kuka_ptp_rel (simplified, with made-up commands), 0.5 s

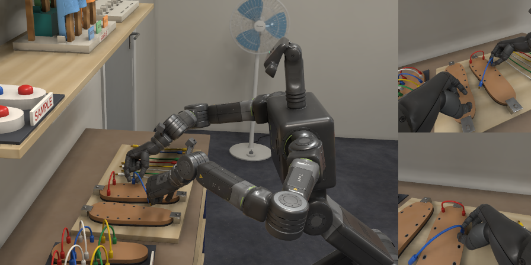R joints 83 24 -74 103 38 -75 104, 578 25 59, 16 52 -84, 96 -29 0, 5, tips 17 33 124, 16 61 125, 6 45 63, -10 43 56, -22 42 51. L joints 85 72 -70 119 85 -53 48, 483 210 87, -7 -46 -88, -99 15 0, 10, tips 15 -29 125, 15 -64 125, 7 -43 74, -10 -41 66, -22 -39 60. Torso joints 192. Base. Camera 469 1746 911, -6 -93 -37, -100 5 3

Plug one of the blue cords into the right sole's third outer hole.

R: PTP_REL {A1 7.17, A2 -5.59, A3 -2.41, A4 -5.63, A5 6.58, A6 -9.69, A7 -5.67}
R: GRIP(4.9)
R: SET_thumb({thumb_x -1.1, thumb_y -1.3, thumb_z 0.1})
R: SET_index({index_x 0.5, index_y -0.1, index_z 1.1})
R: SET_middle({middle_x 0.1, middle_y -0.9, middle_z 4.5})
R: SET_ring({ring_x 0.1, ring_y -1.1, ring_z 2.1})
R: SET_little({little_x 0.7, little_y -2.1, little_z 3.1})
L: PTP_REL {A1 -0.05, A2 -0.08, A3 -0.05, A4 0.02, A5 -0.14, A6 0.01, A7 0.11}
L: GRIP(9.6)
